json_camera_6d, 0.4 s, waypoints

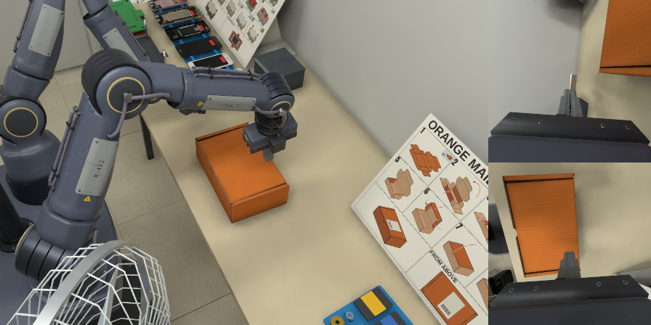R 57 -18 1128, 0 51 86, 91 -36 22, 0. L -24 -181 1257, 94 2 33, -24 71 66, 0. Base. Camera 977, 3 -65 -76
{"right": {"position": [0.057, -0.018, 1.128], "rotation": [-0.423, -0.777, 0.466, 0.906, -0.362, 0.218], "gripper": 0.000}, "left": {"position": [-0.024, -0.181, 1.257], "rotation": [0.218, 0.702, -0.678, -0.244, 0.712, 0.658], "gripper": 0.000}, "base": [0.000, 0.000, 0.000]}

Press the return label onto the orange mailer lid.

{"right": {"position": [0.057, -0.017, 1.128], "rotation": [-0.423, -0.777, 0.466, 0.906, -0.363, 0.218], "gripper": 0.000}, "left": {"position": [-0.052, -0.073, 1.167], "rotation": [0.194, 0.708, -0.679, -0.247, 0.706, 0.664], "gripper": 0.005}, "base": [0.000, 0.000, 0.000]}
